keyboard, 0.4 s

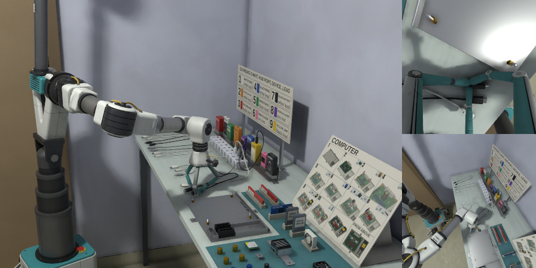R 3 817 1688, 0 100 0, -96 0 -26, 3, tips 0 -3 166, 8 4 166, -10 6 167. Base. Camera 796, 0 31 95, 100 -1 0

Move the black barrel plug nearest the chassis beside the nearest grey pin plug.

> a1 r26 x3
